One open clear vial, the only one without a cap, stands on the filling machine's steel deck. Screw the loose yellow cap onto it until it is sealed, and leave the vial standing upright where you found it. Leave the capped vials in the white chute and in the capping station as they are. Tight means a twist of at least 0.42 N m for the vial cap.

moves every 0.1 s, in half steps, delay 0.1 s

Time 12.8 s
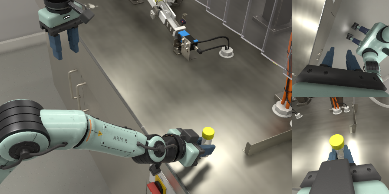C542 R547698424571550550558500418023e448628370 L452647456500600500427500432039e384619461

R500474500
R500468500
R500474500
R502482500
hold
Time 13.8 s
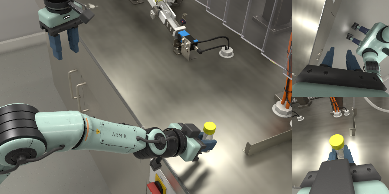C542 R547693424571550550558500418023e447627367 L452647456500600500427500432039e384619461

R451500519
R428500525
R405500533
R391498538
R381500542
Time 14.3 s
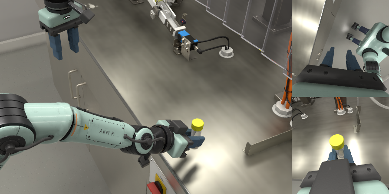C542 R536693429570550550558500418023e437622371 L452647456500600500427500432039e384619461

R375498543
R373498545
R371498545
R371498545
R371498545
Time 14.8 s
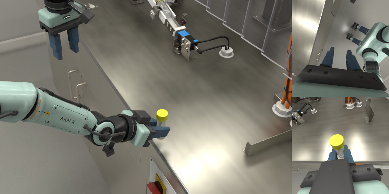C542 R512693437570550550558500418023e419616379 L452647456500600500427500432039e384619461

R379498544
R389498538
R414498530
R436498522 L502500500
R463500513 L510504497500498500500
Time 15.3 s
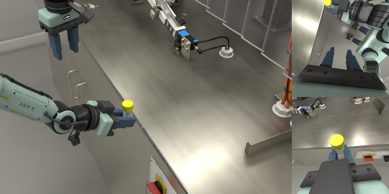C542 R491693445571550550558500418023e400615386 L452647456500600500427500432039e384619461

R481500507 L523510492500494500500
L547524483500486500500
L574536475500480500500
L599548467500472500500
L615558462500468500500
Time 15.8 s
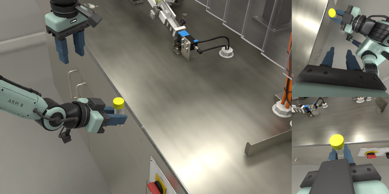C542 R488693446571550550558500418023e398615386 L459651454500600500432500427039e392621458

L623566459500466500500
L621572458500468498500
L601584465500474498500
L574594475
L545586485500490498500
